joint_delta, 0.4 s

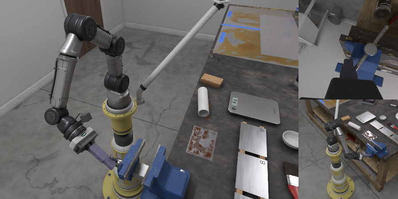R joints 50 0 42 104 79 65 23, 391 -130 93, 73 51 -44, -65 73 -23, 0. Camera 758 -152 663, -70 29 -65, 38 92 0

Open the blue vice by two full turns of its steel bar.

R518379533633506506450500
